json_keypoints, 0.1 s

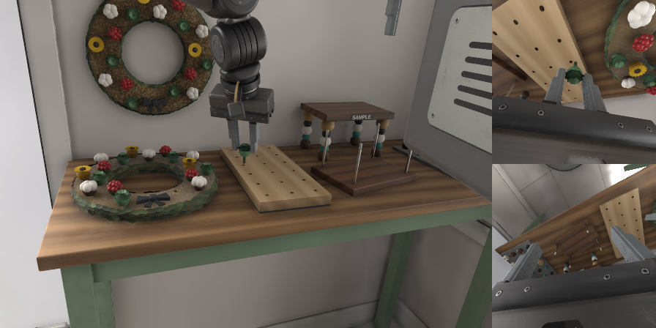R 457 -14 334, 0 0 -100, 0 100 0, 110. L 553 258 101, 32 -13 -94, 37 93 0, 28. Camera -120 323 328, 92 -10 -37, -8 -100 5
{"right": {"points": [457.0, -14.4, 453.8, 456.9, -79.4, 333.8, 456.9, 50.6, 333.8]}, "left": {"points": [514.4, 273.5, 214.0, 561.7, 280.2, 101.4, 544.1, 235.9, 101.4]}}

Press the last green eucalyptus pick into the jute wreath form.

{"right": {"points": [456.6, -14.3, 454.1, 456.7, -79.4, 334.2, 456.7, 50.6, 334.1]}, "left": {"points": [493.3, 328.7, 217.2, 538.2, 328.8, 104.2, 521.7, 293.9, 104.2]}}
